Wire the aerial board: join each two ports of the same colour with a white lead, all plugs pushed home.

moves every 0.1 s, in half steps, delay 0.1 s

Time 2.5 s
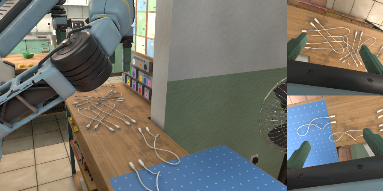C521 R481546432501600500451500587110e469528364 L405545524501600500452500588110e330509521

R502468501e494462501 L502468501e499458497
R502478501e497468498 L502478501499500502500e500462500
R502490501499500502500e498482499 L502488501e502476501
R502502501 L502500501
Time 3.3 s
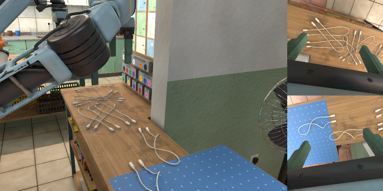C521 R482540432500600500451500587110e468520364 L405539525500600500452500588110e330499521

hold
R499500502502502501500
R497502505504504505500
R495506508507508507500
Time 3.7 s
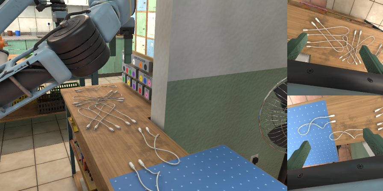C521 R482540432499600501452499588110e468520364 L405539525500600500452500588110e330499521

R493510512511514512500e504504486
R490514515515518517500e506506483
R488514519518522521500e507510478
R486516522521526527500e509514478
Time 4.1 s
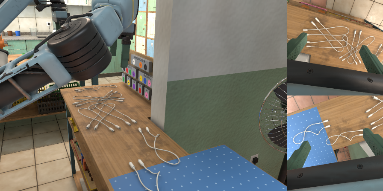C521 R480543435490599511463486592110e469522362 L405539525500600500452500588110e330499521

R484510525522532533500e510516473
R484506530522538540500e510518473
R484502530522544547500e510518469
R487496532521548553500e510522466
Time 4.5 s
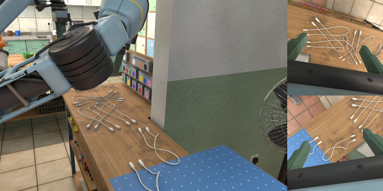C521 R476545441470590531494466594110e471525357 L405539525500600500452500588110e330499521

R492486532519552559500e508526460
R500480531520556567500e509528459 L500500500
R511470528517560574500e507528455
R525464525514562584500e507534455
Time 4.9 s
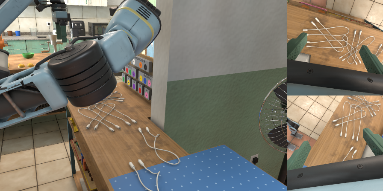C521 R475542448452564560549463579110e473530349 L405539525500600500452500588110e330499521

R540460518512562590500e503532450
R562464510510562598500e500528451
R582466502510562605500e499532450
R599474489509562610500e497532448
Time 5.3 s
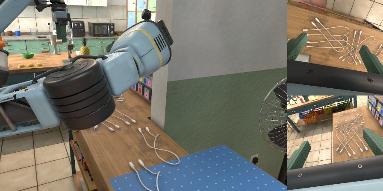C521 R486534452456524586590511543110e474536339 L405539525500600500452500588110e330499521

R616490476509560614500e494532449
R628504462511558615500
R638530449511556618500
R637548435514556617500
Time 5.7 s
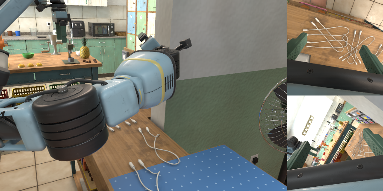C521 R512533445493494600560580509110e473544328 L405539525500600500452500588110e330499521

R631572422517554617500
R622590411519554613500
R608608403521554610500
R588620397521552605500
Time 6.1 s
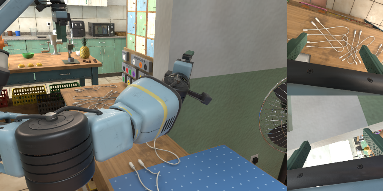C521 R540550428540496592480597512110e470551318 L405539525500600500452500588110e330499521

R567628393520552600500
R546628397519552590500
R528628399518550584500
R510624405518546577500
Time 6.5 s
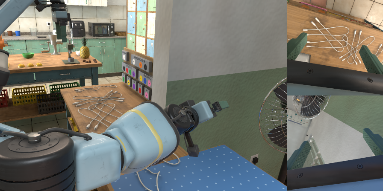C521 R553578405566524571432558544110e466554309 L405539525500600500452500588110e330499521

R496612412516544569500
R485604422511540561500
R479588432509536553500
R477574443507532545500e488506485
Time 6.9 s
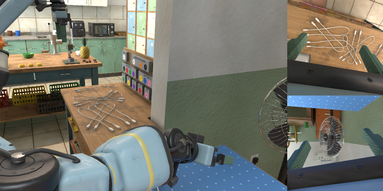C521 R551602386567551553432516571110e462558303 L405539525500600500452500588110e330499521

R475558456507526535500e492500490
R479546466505520527500
R484532476503514518500
R491516487501508510500
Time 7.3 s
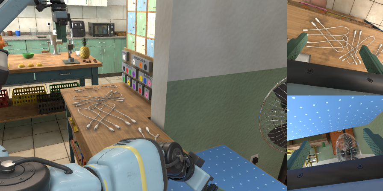C521 R547614377562565544444497583110e459559300 L405539525500600500452500588110e330499521

R498506496500502504500
hold
R500500500500500500500
R500498500
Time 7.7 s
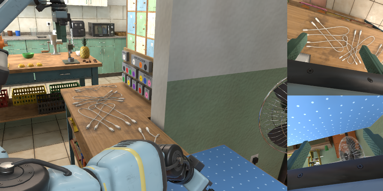C521 R546616376560567543446495584110e459559300 L405539525500600500452500588110e330499521

hold
L498502503500498500500
L492504514501494498500
L483508527502490497500
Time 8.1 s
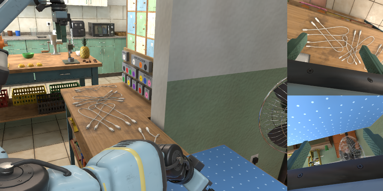C521 R546616376561567543446495584110e459559300 L405539525500600500451500587110e330499521

L475514541502484497500
L467524553502478497500
L460532560501472494500
L454540566503470492500
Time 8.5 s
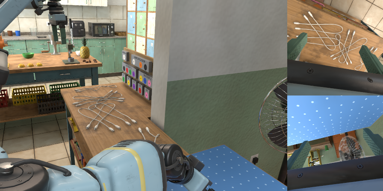C521 R546616376561567543446495584110e459559300 L399543535503600502440501580110e324502524

L449550570503468492500
L449562567500466493500
L450576561499466494500
L456588555497466493500
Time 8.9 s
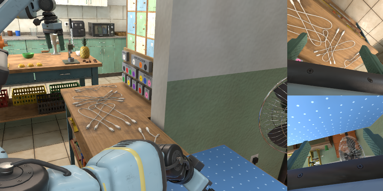C521 R546615376561567543446495584110e459559300 L388555549509600503422505562110e311514530

L465596544496470491500
L478604531496474491500
L494608520495478490500
L513606506494484487500
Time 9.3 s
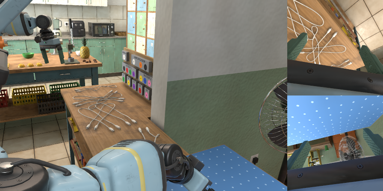C521 R546615376561567543446495584110e459559300 L382577557515599502411512544110e301533536

L530600493495490485500e496594518
L547592482497496486500e510588518
L560582469498500485500e523592519
L569570458497504482500e531588515
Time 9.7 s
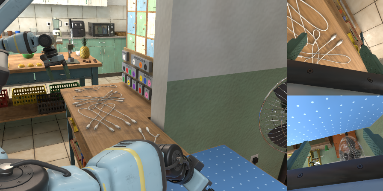C521 R546616376561567543446495584110e459560300 L390598555525597500410523538110e300554541

L574558450497506482500e538576512
L574544445499508483500e541566509
L573534444501510484500e542554508
L566524444500510486500e543546506
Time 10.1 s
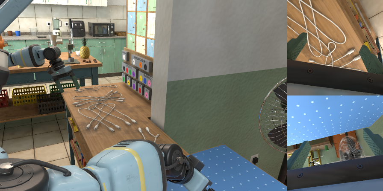C521 R546615376561567543446495584110e459559300 L406610544537593497416535542110e308572543

L558516449499508487500e540536504
L548510454499508490500e534528502
L537504464501506491500e525520501
L523504474500504493500
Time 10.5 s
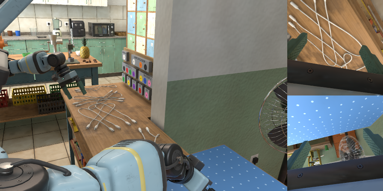C521 R546615376561567543446495584110e459559300 L418613533545589494423542547110e317580544

L510502487
hold
hold
R487492501499508502460 L508502495502498501460
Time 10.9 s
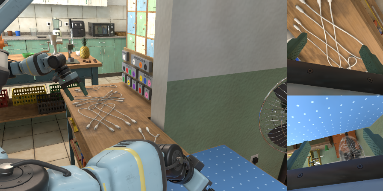C521 R546615376561567543446495584110e459559300 L420613530547588493424544548110e319582544

R476482504498516503460 L515504488506496501460
R469478504498526503460 L518506486510492504460
R466480505497532505460 L521506485513490506460
R464480506497536505460 L525504483516490505460
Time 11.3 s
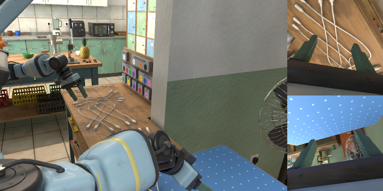C521 R541612377565569533460495591073e458559299 L423614528545589500421540547064e324585544

R459480505497538505462 L526506481516488505471
R453482504497538505500 L528508478515488507500
R449486506497538505500e518484523 L530506474515490507500
R445490508499538506500 L533506474516490505500
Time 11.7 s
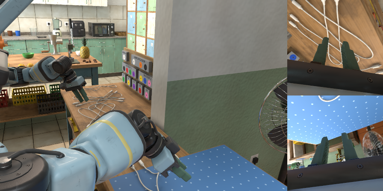C521 R531608377569572512487496599027e460558301 L429616523541590514416531544028e337591543

R443494509497538508500 L536508473516490505500
R440500510499536509500 L534508472515490507500
R440504510500536507500 L535508470515490507500
R440510510500538507500 L536508468515490507500e574496480
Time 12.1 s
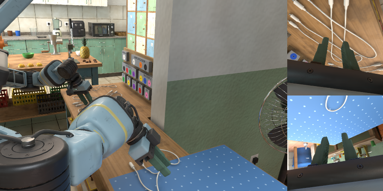C521 R518607379566575493515497599027e465555308 L437617517535590527412522541028e353595539

R440514510499538506500 L535506470515490507500e572480483
R441518508500538507500 L534504472515490507500e570476482
R444520507500538507500e524496548 L534506472515490507500e568474479
R445524508500538507500e521500549 L531506472516492508500e564472476
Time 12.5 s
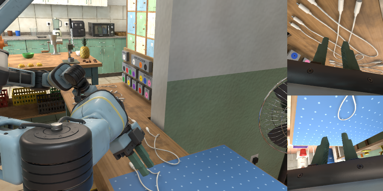C521 R505610381557578475542498591027e470555317 L444619511528587540408513536028e368593535

R449526510503538507500e521506546 L530504474516492508500e561470474
R453530508503538507500 L527504476514492508500e556470474
R456528506503536507500e513506539 L525504478514492508500e554468475
R461528506501526506500e510498532 L522504481510494506500e543476477
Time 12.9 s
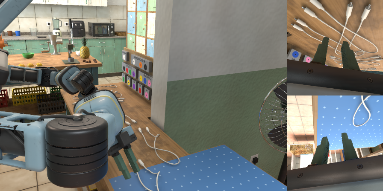C521 R494615383545581462566499575027e475556327 L451620506520584551405503531028e382586530

R467526508501516503500e507500526 L518502483505498503500e529486483
R480516506502508501500e503502514 L510500492e513492491
R492508502 L502502497500500500500
hold
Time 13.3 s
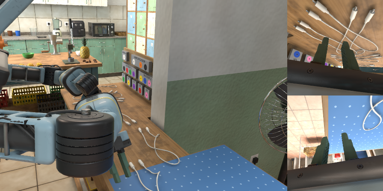C521 R489620384539582458574500567027e476556333 L454620503517582555404500529028e389583526

hold
hold
B501501500
B501504500
B502507500
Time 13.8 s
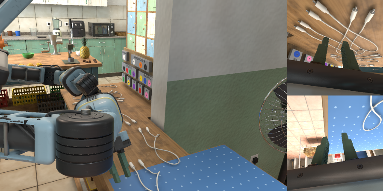C521 R489620384539582458574500567027e476556333 L454620503517582555404500529028e389583526

B503509499
B505512499
B506514499
B506516499
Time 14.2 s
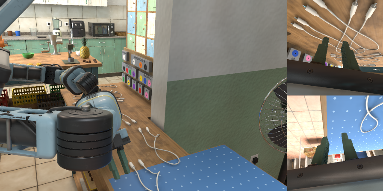C521 R488620389539582458574500567027e475556337 L453620507517582555404500529028e388583530

B507519499
B508522499
B509524499
B510526499
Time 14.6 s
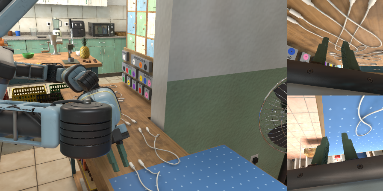C521 R486620397538582458574500567027e474556345 L452620516517582555404500529028e387583538

B511527498
B511529498
B512531498
B512533498
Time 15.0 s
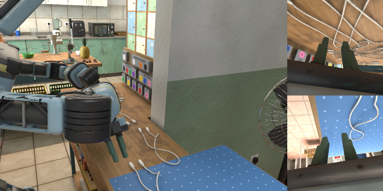C521 R485620410538582458574500567027e472556357 L451620529517582555405500530028e386583551

B513535498
B514536498
B514537498
B514537498
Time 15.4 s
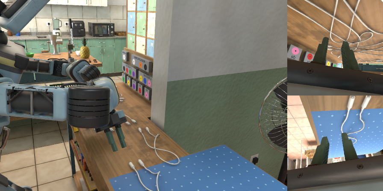C521 R482620425538582457575500566027e470556372 L449620545518582555405500531028e385583567

B514538498
B515539498
B515540498
B515540498
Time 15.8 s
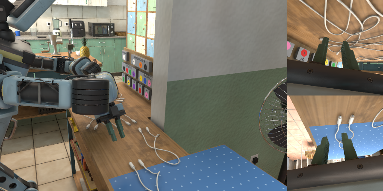C521 R480620442538582457575500566027e467556389 L448620562518582555405500531028e383583584

B515540498
B515539498
B515539498
B515539498
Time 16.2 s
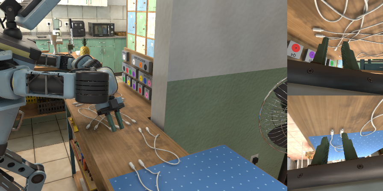C521 R478620460537582457576500565027e464556407 L446620580518582554405500532028e382583602

B515538498
B515537498
B514537498
R501500498 B513536498
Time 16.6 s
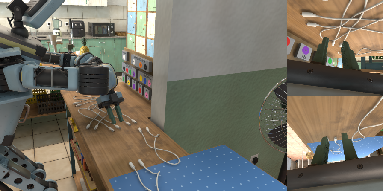C521 R476620477537582457576500565027e462556424 L445620597519582554405500532028e381583620

B513534498
B512532498
B512531498
B511529498
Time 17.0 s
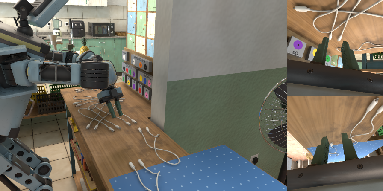C521 R474620492537582456576500564027e460556439 L444620612519582554406500533028e380583636

B510527499
B510525499
B509523499
B508521499
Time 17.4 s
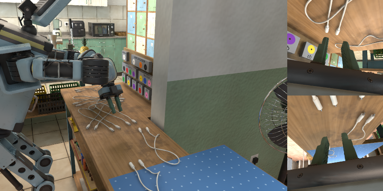C521 R473620504537582456577500564027e458556452 L443620624519582554406500533028e379583648

B507519499
B506516499
B505513499
B504511499
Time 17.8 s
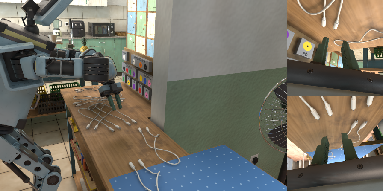C521 R472620512537582456577500564027e457556460 L443620632519582554406500534028e379583657

B503509499
B502506500
B501503500
hold
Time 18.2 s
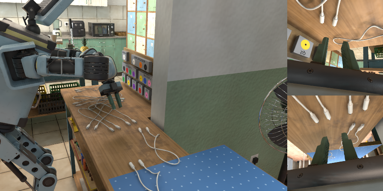C521 R471620515536582456577500564027e457556464 L442620636519582554406500534028e379583661

hold
hold
hold
R519504512 L512508507e504488500
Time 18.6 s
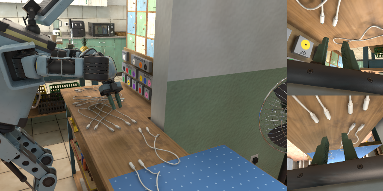C521 R471620515536582456577500564027e457556464 L442620635519582554406500534028e379583661

R540510523 L525516516e506478501
R560518533 L539524524500498500500e514468497
R573526538 L546532529e514478492
R572540540500498500500 L546540529e512500489
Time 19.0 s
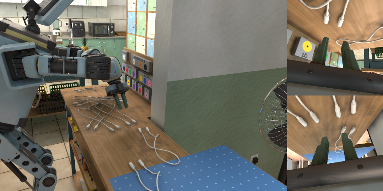C521 R481623520536582456577500564027e458557469 L449624639519582555405500533028e380578661

R565548536 L538546526
R542550524 L523542517
R520544513 L512534507
R507526504 L503520502
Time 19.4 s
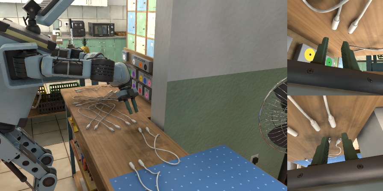C521 R493633527536582456577501564027e460562478 L456634644518582554405500533028e382580659

hold
R500500500
hold
R498504499 L501502498
R497518493 L502516489500502500500
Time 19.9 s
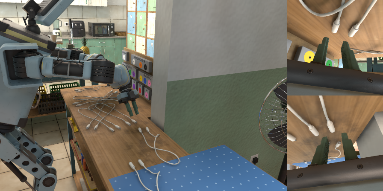C521 R493635527537582456577500564027e460564479 L456635644519582554406500533028e382581658

R496532488500498500500 L503530483500504500500
R497536489e499510497 L501534487
R500530496 L501528494
R501518503 L501520498
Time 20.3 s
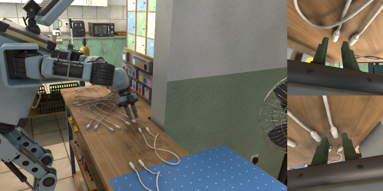C521 R493641525537582456576500565027e460566479 L456640642520582554406500535028e383584656

R499512502 L500514500
R500506500
hold
hold
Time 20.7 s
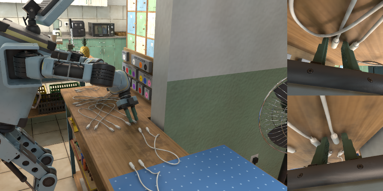C521 R493644526537582457576500565027e460567479 L456644641520582554406500535028e383586656

R500500500500500500472 L500500500500500500472
hold
hold
hold
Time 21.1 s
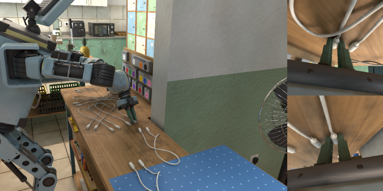C521 R493644526537582457576500565012e460567479 L456644641520582554406500535012e383586656

hold
hold
hold
R498476503 L501484503
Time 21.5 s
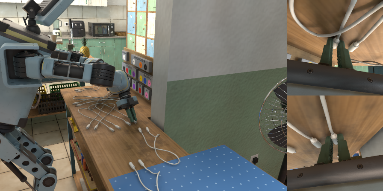C521 R493644526537582457576500565011e460567479 L456644641520582554406500535011e383586656

R496452510500498500500 L498468503e499478509
R495438527500486500500 L496450507500504500500e494468517
R489440545500474500500 L491444511500508500500e489468526
R487452555500468500500 L489448517500514500500
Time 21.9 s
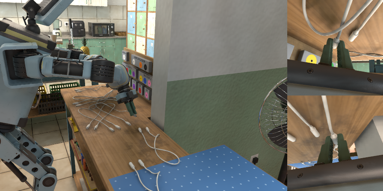C521 R492633530540582459571500570011e460563479 L456635642521582554407500537011e382582658

R486466560500466500500 L489458521500520500500
R485476569500464500500e502482534 L489468526500522500500
R482482574500462500500e502482539 L485476528500522500500
R482488578500464500500e501490543 L483484532500524500500
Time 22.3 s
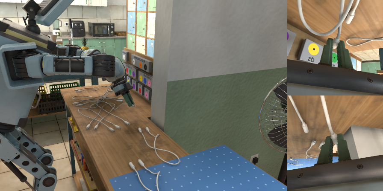C521 R488626543549582471550500586011e461558484 L453627647529582550413500550011e377577665

R480494582500464500500e500496545 L482490533500524500500
R481496587500464500500e499498547 L482494536500522500500
R482498590502464501500e497498550 L483498539500522500500
R482502590502464501500e496502552 L485502540499522502500
